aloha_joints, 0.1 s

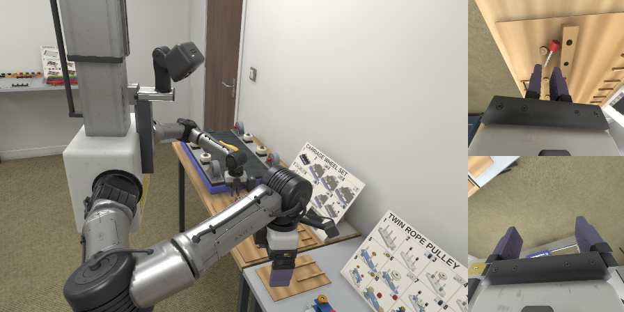R joints 151 73 -130 107 111 -104 31, 407 -449 438, 0 0 -100, 0 -100 0, 94. L joints 52 61 -69 114 67 -85 -38, 444 316 88, 2 1 -100, 100 3 2, 18. Torso joints 345. Base. Camera 233 -927 932, 14 88 -46, 99 -12 7
[0.906, 1.059, -1.197, 1.987, 1.177, -1.490, -0.656, 0.19, 2.641, 1.266, -2.276, 1.871, 1.935, -1.808, 0.539, 1.00, 0.345, 0.000, 0.000, 0.000]

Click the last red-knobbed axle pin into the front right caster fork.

[0.918, 1.006, -1.221, 1.947, 1.180, -1.502, -0.792, 0.19, 2.641, 1.267, -2.276, 1.872, 1.936, -1.807, 0.540, 1.00, 0.345, 0.000, 0.000, 0.000]
